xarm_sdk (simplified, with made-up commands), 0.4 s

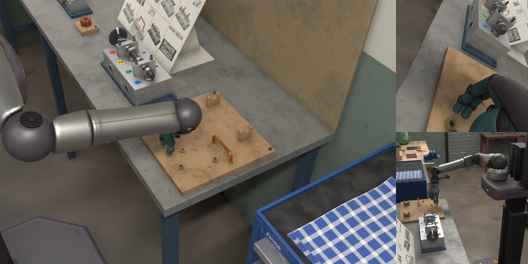R 439 -252 37, 0 0 -100, 27 96 0, 23, tips 15 28 125, 24 66 126, 7 66 125, -10 40 66, -21 39 59. Base. Camera -12 -1066 971, 41 60 -69, 84 -53 3
arm.set_servo_cartesian([439.3, -252.2, 37.4, -179.9, -0.1, 164.3])
arm.set_gripper_position(202)
arm.move_thumb(14.8, 27.7, 124.6)
arm.move_index(23.6, 65.6, 125.5)
arm.move_middle(6.5, 65.5, 125.3)
arm.move_ring(-9.8, 40.2, 65.8)
arm.move_little(-21.2, 38.9, 59.1)
base.move(0.0, 0.0, 0.0)

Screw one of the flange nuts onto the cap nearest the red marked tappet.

arm.set_servo_cartesian([438.0, -249.7, 16.3, -179.9, -0.2, 156.3])
arm.set_gripper_position(201)
arm.move_middle(6.6, 65.4, 125.4)
arm.move_ring(-9.9, 40.2, 65.1)
arm.move_little(-21.2, 38.9, 60.1)
